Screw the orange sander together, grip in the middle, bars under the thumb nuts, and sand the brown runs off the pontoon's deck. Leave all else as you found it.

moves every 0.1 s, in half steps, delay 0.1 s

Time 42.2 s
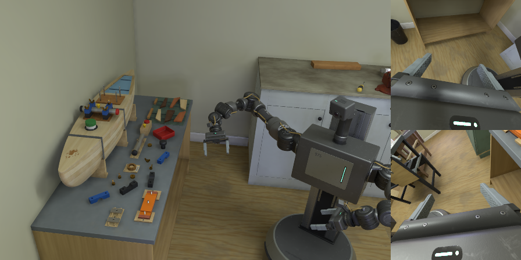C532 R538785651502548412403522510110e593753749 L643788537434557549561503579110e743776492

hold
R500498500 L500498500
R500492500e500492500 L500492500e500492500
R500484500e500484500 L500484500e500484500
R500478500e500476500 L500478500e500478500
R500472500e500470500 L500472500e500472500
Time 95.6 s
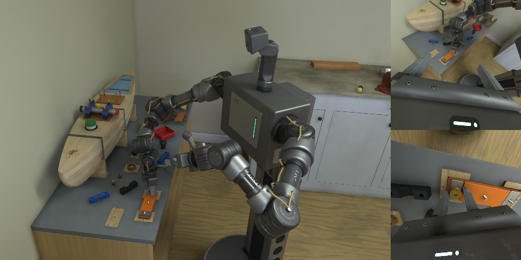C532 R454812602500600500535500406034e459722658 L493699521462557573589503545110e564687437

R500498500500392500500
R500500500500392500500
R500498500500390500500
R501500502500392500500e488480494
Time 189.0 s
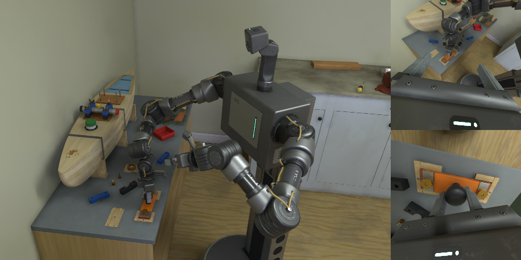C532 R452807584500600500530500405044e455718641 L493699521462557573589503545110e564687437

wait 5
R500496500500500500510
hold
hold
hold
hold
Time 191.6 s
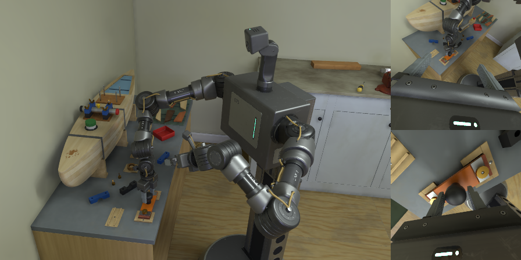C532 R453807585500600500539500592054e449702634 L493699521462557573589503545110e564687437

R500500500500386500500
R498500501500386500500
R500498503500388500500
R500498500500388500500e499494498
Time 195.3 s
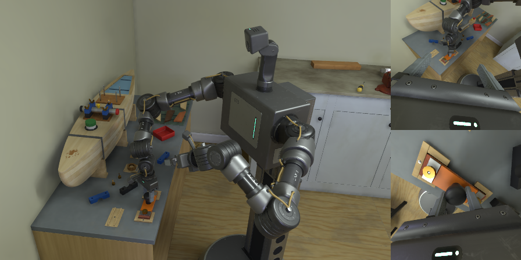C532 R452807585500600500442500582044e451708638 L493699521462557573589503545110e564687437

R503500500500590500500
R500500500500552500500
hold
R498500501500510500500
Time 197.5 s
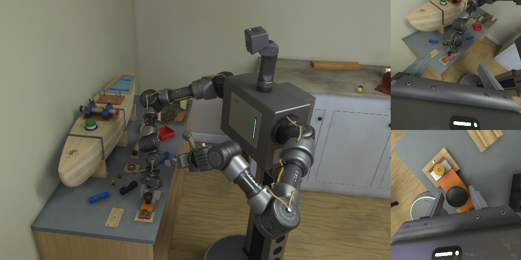C532 R452807583482594471415500553060e453709655 L493699521462557573589503545110e564687437

R496494495445500533500e570564615
R494492499449502532500
R493492500462502526474
R494494502
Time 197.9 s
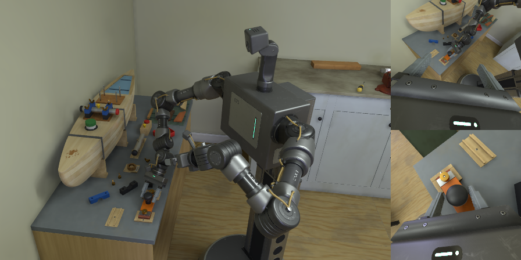C532 R451806582463572441415500553060e464721676 L493699521462557573589503545110e564688437

R497498500492500503500
hold
R500500497498500501500
hold
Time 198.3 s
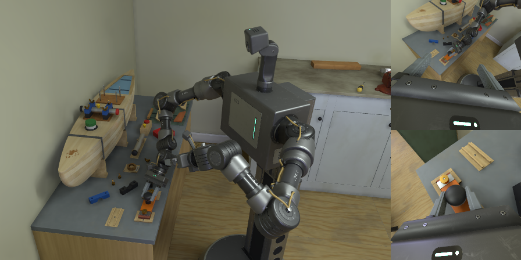C532 R451806582461568438415500553044e468723679 L493699521462557573589503545110e564687437

hold
hold
R500482497
R499462498
R496444501
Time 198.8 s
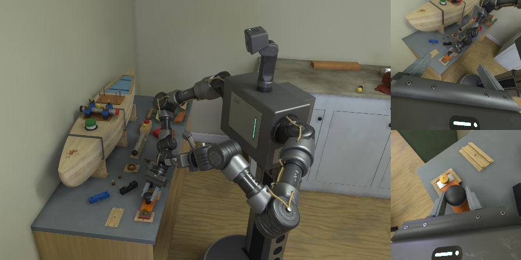C532 R451805582461567437415500553044e468723679 L493699521462557573589503545110e564688437

R490436503
R478426504
R461420504
R440410507
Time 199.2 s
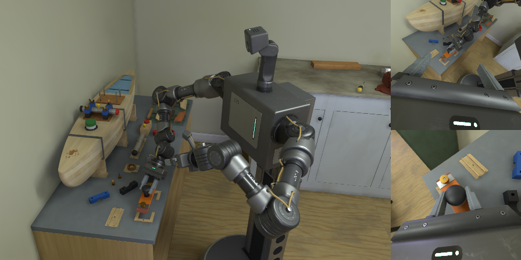C532 R449792583461567437415500553044e465715683 L493699521462557573589503545110e564687437

R424402508
R415396510e482422513
R415398510e484426509
R415396510e488430507
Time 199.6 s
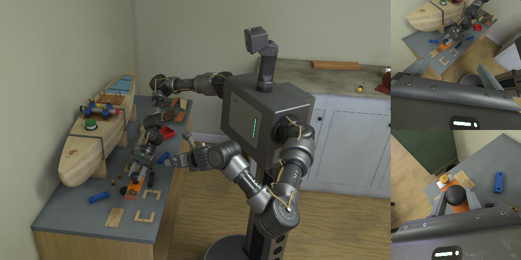C532 R434773584461567437415500553044e462701687 L493699521462557573589503545110e564687437

R418396510
R417396512
R417400516498498501500
R415406526
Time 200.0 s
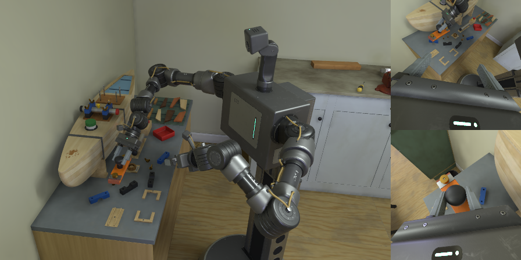C532 R417752586461567437415500553044e460687689 L493699521462557573589503545110e564687437

R412412540
R420430549
R430446554
R450466544
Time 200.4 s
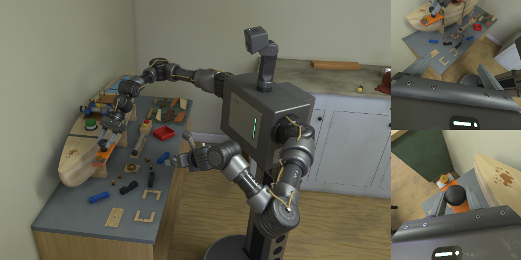C532 R399735594462567436414501552044e460680690 L493699521462557573589503545110e564687437

R470480527
R486492515
R493494508
hold
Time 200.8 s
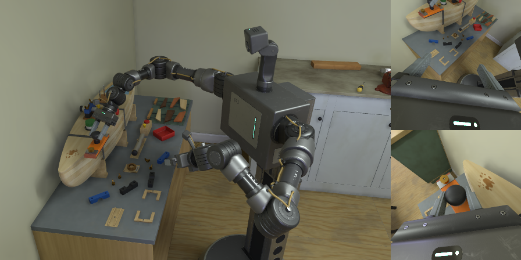C532 R392730600462567436414500552044e460678690 L493699521462557573589503545110e564687437

hold
hold
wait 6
R485500493e491492487
R463502487
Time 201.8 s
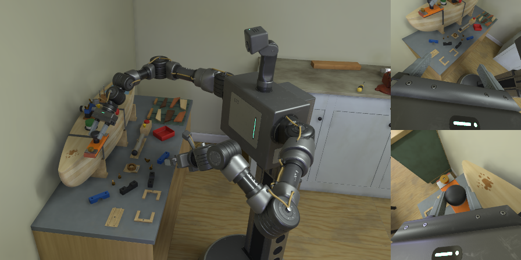C532 R391730601462567436415500552044e460678690 L493699521462557573589503545110e564687437

R433506477
R412514468
R398514463
R400516465
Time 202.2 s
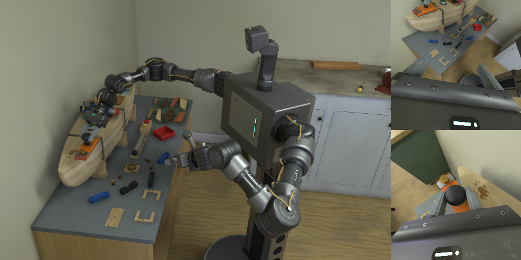C532 R379732596462567436414501552044e454677679 L493699521462557573589503545110e564687437

R424520474501502502500
R453526483
R478530494
R494528499
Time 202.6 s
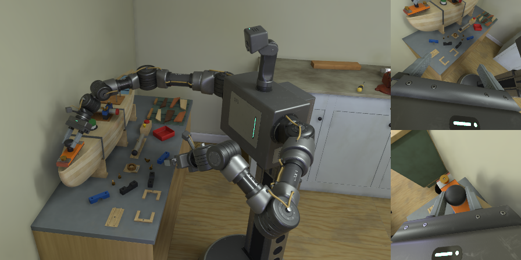C532 R362737590462567436414500552044e448680659 L493699521462557573589503545110e564687437

R500522503
R502516503
R503506500
hold
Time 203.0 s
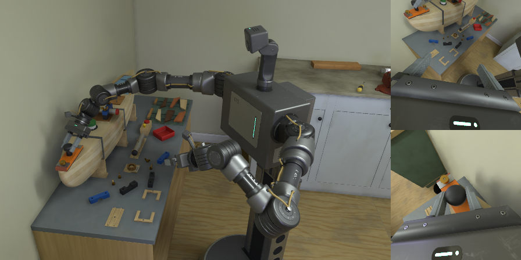C532 R361742590461567437415500552044e447683656 L493699521462557573589503545110e564687437

hold
hold
R504504519
R506506542
R509506573
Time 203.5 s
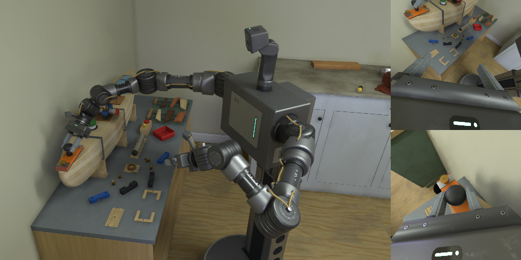C532 R362742591461567436415500552044e447683657 L493699521462557573589503545110e564687437

R511506589
R509506583
R505506558
R502506513
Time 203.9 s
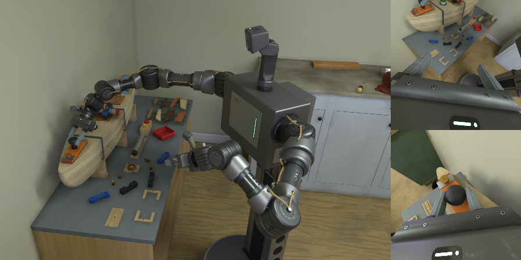C532 R363742606461567436415500552044e450682669 L494699521462557573589503545110e564687437

R497506472
R493506433
R490506413
R491506417
